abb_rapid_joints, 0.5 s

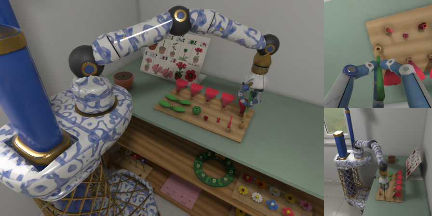R joints 34 67 -41 52 40 72 -114, 461 -481 153, 0 0 -100, 67 74 0, 6, tips 0 -9 146, 10 6 146, -10 6 146. Torso joints 582. Camera -336 -548 669, 67 43 -61, 54 -84 0
MoveAbsJ [33.9,67.3,-41.2,51.6,39.7,72.0,-114.3], vmax, fine, tool0;
g_MoveTo 6.1;
Set_thumb [0.0,-8.6,146.4];
Set_index [10.5,6.3,146.4];
Set_middle [-10.5,6.3,146.4];
Set_torso [581.7];

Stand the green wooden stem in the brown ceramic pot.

MoveAbsJ [28.7,62.4,-41.5,62.2,39.3,68.1,-116.8], vmax, fine, tool0;
g_MoveTo 0.0;
Set_thumb [0.0,-5.0,144.6];
Set_index [5.9,3.6,144.1];
Set_middle [-5.9,3.6,144.1];
